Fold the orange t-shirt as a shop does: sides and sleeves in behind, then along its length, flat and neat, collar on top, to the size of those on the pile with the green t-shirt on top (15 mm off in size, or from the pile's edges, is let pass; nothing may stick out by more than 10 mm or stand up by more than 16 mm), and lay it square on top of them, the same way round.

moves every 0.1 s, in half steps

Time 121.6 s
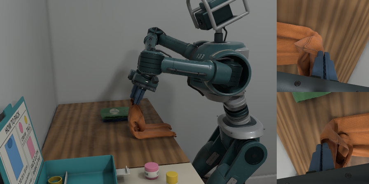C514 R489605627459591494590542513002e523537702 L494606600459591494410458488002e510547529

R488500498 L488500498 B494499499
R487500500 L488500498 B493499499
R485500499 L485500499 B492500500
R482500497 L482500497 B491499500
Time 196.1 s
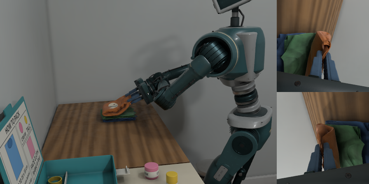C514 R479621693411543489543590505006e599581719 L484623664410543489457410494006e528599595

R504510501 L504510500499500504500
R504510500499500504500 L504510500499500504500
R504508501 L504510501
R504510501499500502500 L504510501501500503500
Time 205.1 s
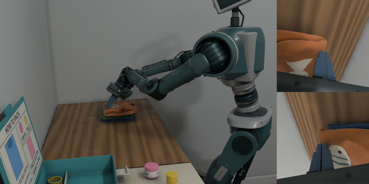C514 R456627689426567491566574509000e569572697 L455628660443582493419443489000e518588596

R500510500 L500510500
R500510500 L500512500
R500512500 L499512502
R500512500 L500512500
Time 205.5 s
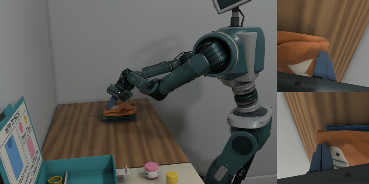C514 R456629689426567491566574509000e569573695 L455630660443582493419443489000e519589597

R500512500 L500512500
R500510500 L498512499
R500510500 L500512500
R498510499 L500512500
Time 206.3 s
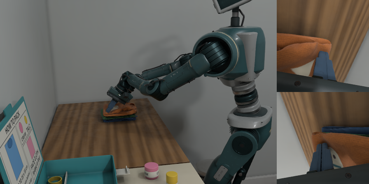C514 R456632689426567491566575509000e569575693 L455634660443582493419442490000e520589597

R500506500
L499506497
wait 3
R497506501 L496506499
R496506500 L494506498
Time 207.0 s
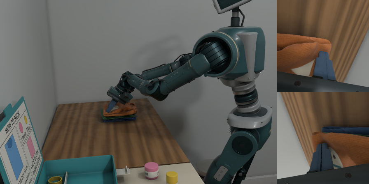C514 R456633689426567491566575509000e568575692 L455634660443582493419442490000e520589597

L494506498
R496504500 L494506498
R494504500 L494506498
L492506497
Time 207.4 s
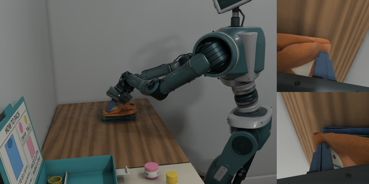C514 R455633689426567491566574509000e567575690 L454634660443582493419442490000e520589598

R496506499
hold
hold
hold
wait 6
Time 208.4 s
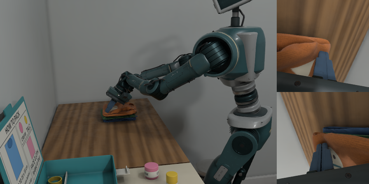C514 R454633689426567491566574509000e567575689 L454634660443582493419443490000e520589598

R500504500
R503504499
R504506500 L499506497
R504506500
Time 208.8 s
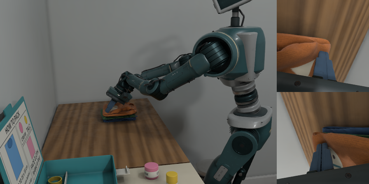C514 R455633689426567491566575509000e568575691 L454634660443582493419443490000e520589598

R507506498 L500504496
R509506499 L501504496
R509504499
R509504499 L501506498
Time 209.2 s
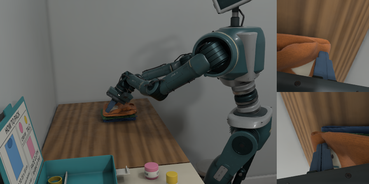C514 R456633689426566491566575509000e569575693 L454634660443582493419442490000e520589597

R508504501 L503506497
R508504501
R508504501 L503504497
R508504501
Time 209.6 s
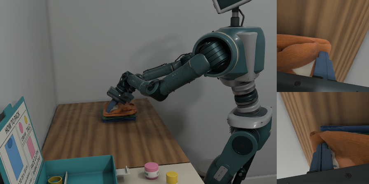C514 R458633689426566491566575509000e570575696 L455634660443582493419442490000e520590597

R508504501 L503504497
hold
hold
hold
R504486501499500497500 L503488499
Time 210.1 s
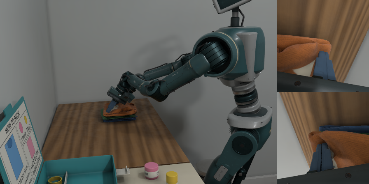C514 R458633689426566491566575509000e571575697 L455634660443582493419442490000e520590597

R504470501e501474520 L503470499
R504464501500500496500e501470520 L503462499
R506466500500500494500 L506462500501500498500
R518472503502500490500 L520468503e493494495
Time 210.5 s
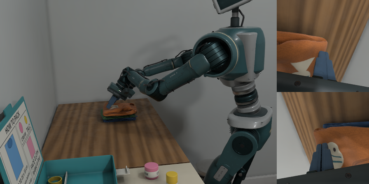C514 R459626689428569490568573509000e572570701 L456627660443582493418443490000e519589596

R531474509502500488500 L538470508501498496500
R543480512502500484500 L553478511501498496500
R546490513503500482500 L561488514500500494500
R545498512503500482500 L558496511500500494500
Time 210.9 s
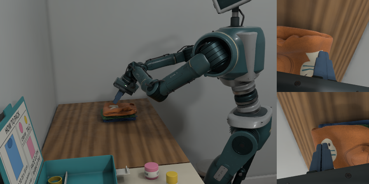C514 R468622691436576492576565510000e575565708 L467622662446584493417446489000e520590596

R541502511503500482500 L554500509500500494500
R535504509500500483500 L548506507500500496500
R533506508501500485500 L544508508500500496500
R530508507501498485500 L541508509500500496500
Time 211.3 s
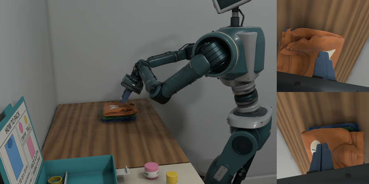C514 R476622693446584493583555510000e578562711 L477622664449586494415449489000e523593597

R527508508500500487500 L536508507500500496500
R516504504500500494500 L520506503501500498500
L506504500
hold
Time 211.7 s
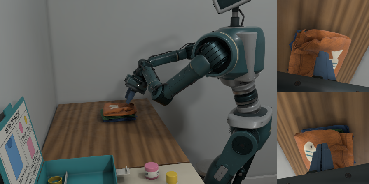C514 R479623694450587493586550511000e579562713 L482624665450587494414450489000e525595597

hold
R500502500 L500502500
R500506500 L500506500
R497510501 L500510500
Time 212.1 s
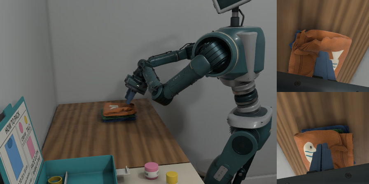C514 R479624694450587493586550511000e579562712 L482624665451587494414450489000e525595597

R497510501 L500510500
R498510499 L500510500
R500510500 L498512499
R500512500 L498512499
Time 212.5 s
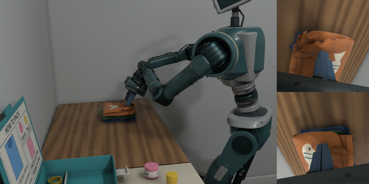C514 R479626694450587493586550511000e579563712 L482627665451587494414450489000e525596597

R499512502 L500512500
R498512499 L500512500
R498510499 L500512500
R500510500 L500512500
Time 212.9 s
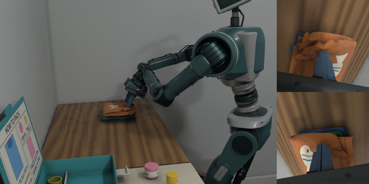C514 R479629694450587493586550511000e578565711 L482629665450587494414450489000e526596596

R499510502 L500512500
R500512500 L500512500
R500512500 L500512500
R500512500 L500512500
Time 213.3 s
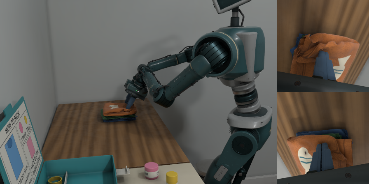C514 R479631695451587493586550511000e578566710 L482632665451587494414450488000e526597596

R500512500 L500510500
R501510498 L500510500
R500510500 L500510500
R500508500 L501508498
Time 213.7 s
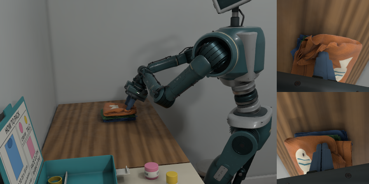C514 R479633695450586493586550511000e578567710 L482634665450587494414450489000e527598596

hold
R500500500 L500500500
hold
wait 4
R503500499 L500500500
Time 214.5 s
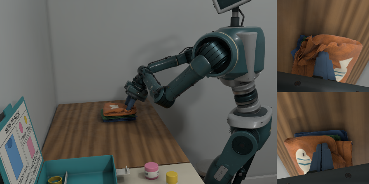C514 R479633694450587493586550511000e578567709 L482634665450587494414450489000e527598596

R504500500 L501498498
R504500500
R503500497 L501500496
R505500498 L503500497
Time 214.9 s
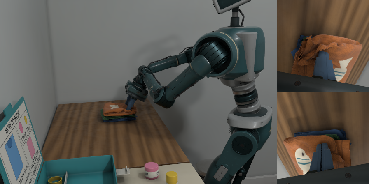C514 R479633694450587493586550511000e578567710 L482634664450587494414450489000e527598596

R505500498 L503500497
R505500498 L503500497
R505500498 L503500497
R506500496 L503500497
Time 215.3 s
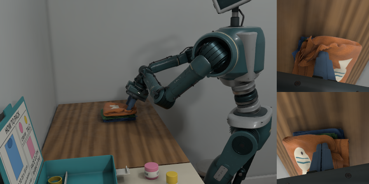C514 R481633694450587493586550511000e579567711 L483634664450587494414450489000e527599595

R506500496 L501500496
R505500498 L501500496
R503500497 L501502496
hold
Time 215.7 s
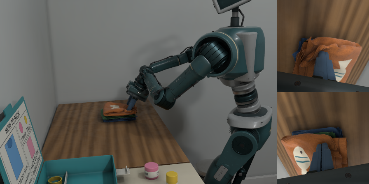C514 R482633693450587493586550511000e580567712 L483634663450587494414450489000e527599594

hold
hold
L502488501
L502478501
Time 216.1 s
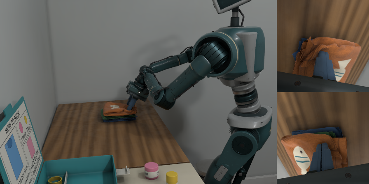C514 R482633693450587493586550511000e580567712 L484632663450587494414450489000e527599594

L501474503499500497500
L501476503
L501478503501502496500
L500482506506502496500
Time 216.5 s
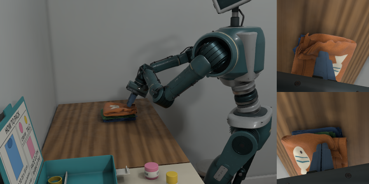C514 R482633693450587493586550511000e580567712 L484627663453588495413452489000e526597595

L502486511514506497500
L506490519520510497500
L506494524524512498500
L504498523524512498500
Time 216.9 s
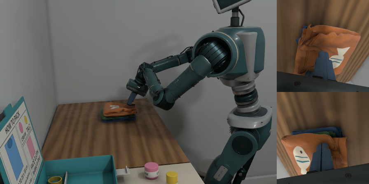C514 R482633693450587493586550511000e580567712 L485625668454588511411456488000e526599592

L505504521522510498500
L503508520520508497500
L504512518516508497500
L503512516513506499500
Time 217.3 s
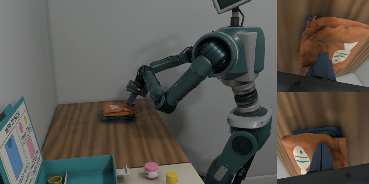C514 R482633693450587493586550511000e580567712 L486627672457587526410459488000e527602589

L501508509509504499500
hold
hold
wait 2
L500504500
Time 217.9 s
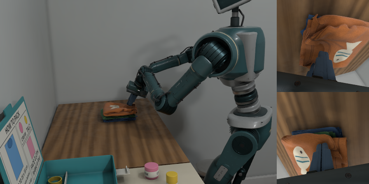C514 R482633693450587493586550511000e580567712 L486628672458586529409460488000e528603587

L500508500
L500508500
L499508502
L499508502
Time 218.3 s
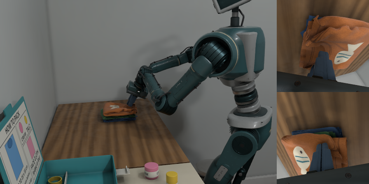C514 R482633693450587493586550511000e580567712 L486630673458586529409460488000e528604587

L502508501
L500508500
L500508500
L500510500
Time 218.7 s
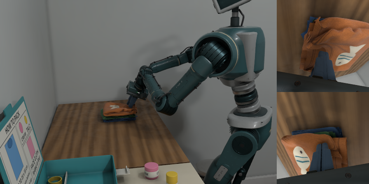C514 R482633693450587493586550511000e580567712 L486631673458586529409460488000e528604587

L501510498
L501508496
L502506494
R503500499 L502502494
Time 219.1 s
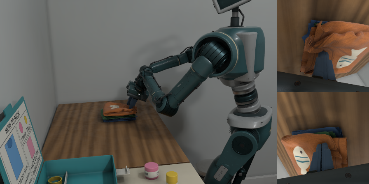C514 R482633693450587493586550511000e580567712 L486633672458586529409460488000e529605586

R503500497 L502500494
R503500497 L503500492
R504502495 L503502492
R507502494 L503500492
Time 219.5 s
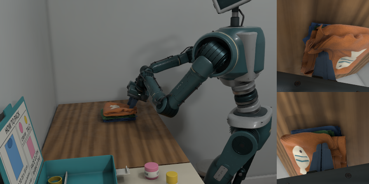C514 R482633692450587493586550511000e581567712 L487633670458586529409460488000e529606585

R507500494 L503500492
R507500494 L503500492
R506500496 L502500494
hold
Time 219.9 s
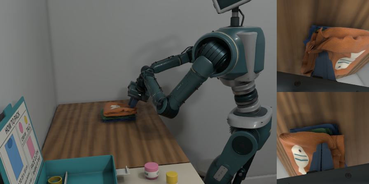C514 R484633691450587493586550511000e581567713 L487633669458586529409460488000e529606583

hold
hold
R500484500 L499484502497498501500
R502470501501500503500 L501468503494498504500
R504466501500500504500 L503464503493498506500
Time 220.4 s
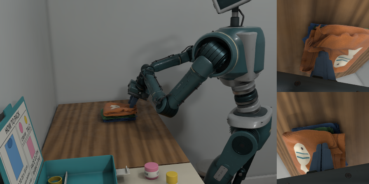C514 R484630691450586493585551511000e582565714 L487630669456586527410458488000e529605585

R508474503500500504506 L504474500493498508514
R509480503500500506500 L505482498492498510506
R512488502498500510508 L508488496491500514510
R518490503496500516500 L514490497489502517500
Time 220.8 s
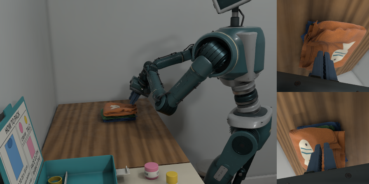C514 R486625692445583493583555511010e586564718 L489625669450584521414451490006e528604587

R522492504497500518510 L521492495488504521515
R524492505498500523500 L524492494487506525500
R526494503497500525510 L526494493487506529510
R526494503495500526500 L524496492489502530500
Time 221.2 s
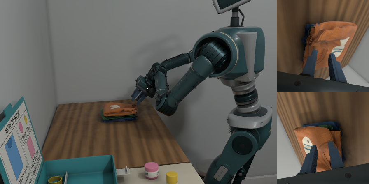C514 R491624693433573492573568510029e596567724 L493623668436575516424435498029e529605587

R526498503495500524507 L524498494491500529507
R526506503497500525500 L523504496492498527500
R525512503497500526505 L525512496492498527505
R522518504495500524500 L524518498494496528500
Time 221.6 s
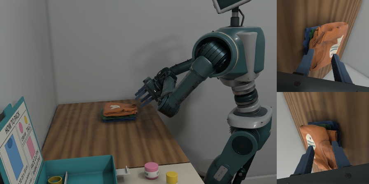C514 R497625693420559490559581507041e608574726 L499624666421560511440420503041e531606587

R520522503496500522504 L520522499497496526504
R515524501498500523500 L515524499495496524500
R508524501499500521503 L509524499497498520503
R501522503497500518500 L503522499499498519500
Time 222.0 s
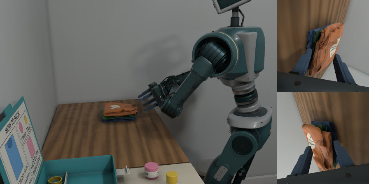C514 R500630694412545489545589506048e618586723 L502629666411545508455411503048e535608589

R497524501498500516500 L496524499501500515500
R494528500499500515500 L492526499500500513500
R492526497498500512500 L489524496500500511500
R494518500 L492516497502500507500
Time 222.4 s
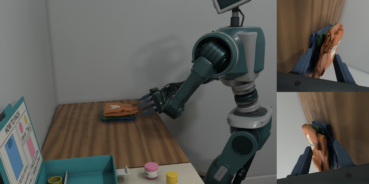C514 R499635694407536488535593505048e621596717 L501634666407535507465406503048e536609589

R498506499499500502503 L496506499501500503503
hold
hold
hold
hold
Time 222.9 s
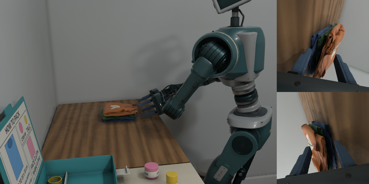C514 R499636694407535488534594504051e621597716 L500635666406534508466406503051e536609588

R497500501
R496500500 L496498500
R492502499 L492498499
R490502498 L490500498
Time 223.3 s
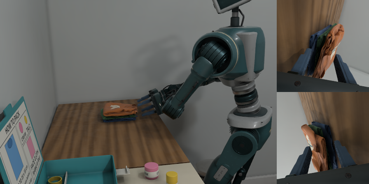C514 R498636694407535488535594504051e620597716 L499635666406534508466406503051e536609588

R490502498 L492500499
R489502500 L492498499
R489502500 L492498499
R490500498 L492500499
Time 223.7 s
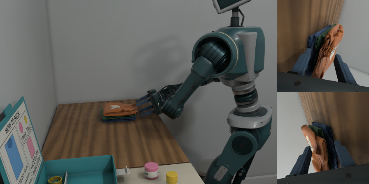C514 R495637694407535488535594504051e618597715 L497634666406534508466406503051e535608588

R490500498 L492500499
R489500500 L492500499
R487500500 L492500499
R488500498 L492500499
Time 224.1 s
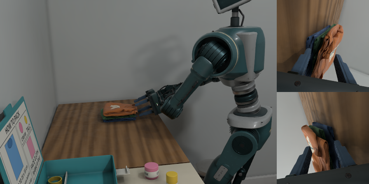C514 R493637693407535488534594504051e615597715 L496634665406534508466406503051e534608587

R490502498 L492500497
R490500498500500500497 L492498497500500500497
R488498498 L494498500
R488500498501500503500 L494500500499500502500
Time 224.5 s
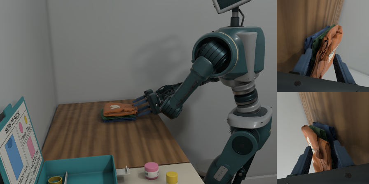C514 R490637693407534488534594504048e613596714 L494634665406534508466406503048e534608587

R489500500 L494500500
R492500499499502502500 L494498500501500503500
R500502500500500500500 L502502501500500500500
L504502500
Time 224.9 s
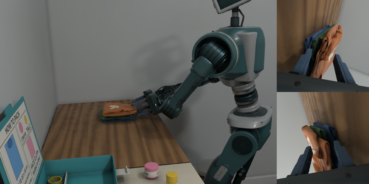C514 R490637693407534488534594505048e612597713 L494634665406534508467406503048e533608587

R504500501
hold
hold
hold
R501496503498502506493
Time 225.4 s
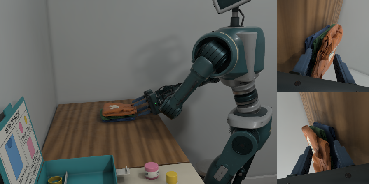C514 R490637693406533488533594505048e612597713 L494634665406534508467406503048e534608587

R503492503497502509500
R505494504498500510500
R506496502500500511493
R506504502499500508500
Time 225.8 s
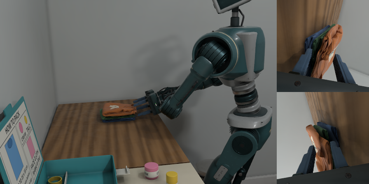C514 R491636693404526488526597503034e616602710 L494634665406534508466406503048e534608587

R504510501498500506493
R502510501
R503510499500500500493
hold
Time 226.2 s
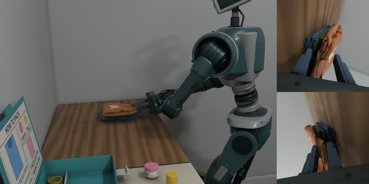C514 R492638694404525488524597503019e617604708 L494634665406534508467406503048e534608587

R502504501500500500493
hold
R500500500500500500496
hold
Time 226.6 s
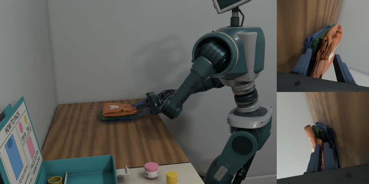C514 R492638694404525487524597503007e617604708 L494634665406534508467406503048e534608587

R500500500500500500497
hold
hold
hold
R500502500500500500497
